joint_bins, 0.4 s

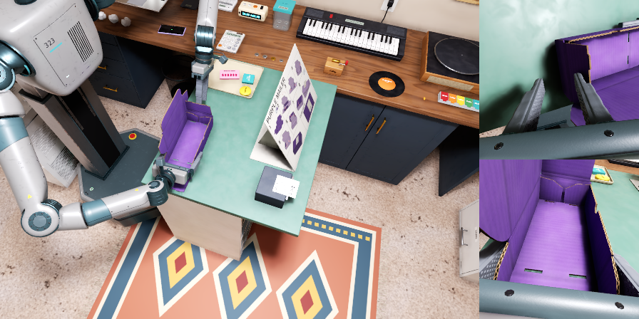R joints 40 38 -66 93 -62 50 -81, 511 -13 23, -15 91 -39, 99 16 0, 119. L joints 99 57 -122 127 -95 44 76, 477 202 100, 6 -40 -91, 14 -90 40, 48. Torso joints 719. Base. Camera 982 -524 1101, -21 46 -86, 91 42 1

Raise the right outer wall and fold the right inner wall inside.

128 128 128 128 128 128 128 227 122 96 132 123 112 143 165 103 128 128 128 128
